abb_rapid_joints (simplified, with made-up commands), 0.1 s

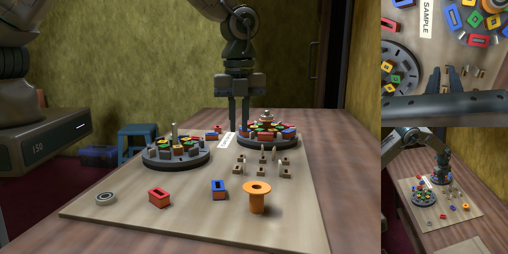R joints 14 45 21 90 -20 49 -74, 626 9 882, -1 0 -100, 100 -1 -1, 16. Torso joints 517. Camera 579 -613 1042, -10 96 -25, 99 9 -5
MoveAbsJ [13.5,45.0,21.3,90.3,-19.6,48.9,-74.5], v10, fine, tool0;
g_MoveTo 15.5;
Set_torso [516.9];

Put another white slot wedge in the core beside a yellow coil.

MoveAbsJ [12.3,50.8,19.7,80.4,-18.8,52.5,-72.4], v400, fine, tool0;
